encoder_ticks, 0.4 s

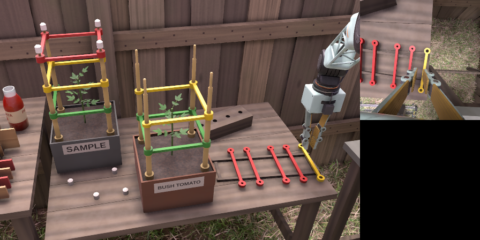R joints 83 72 59 1 50 -19, 160 -1003 108, 1 2 -100, -90 -44 -1, 21. Torso joints 166. Base. Camera 289 210 1000, 26 -77 -58, -95 -33 1
2990,2862,2719,2056,2622,1830,21,166,0,0,2048

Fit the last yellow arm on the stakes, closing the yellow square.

2999,2896,2701,2050,2594,1828,21,166,0,0,2048
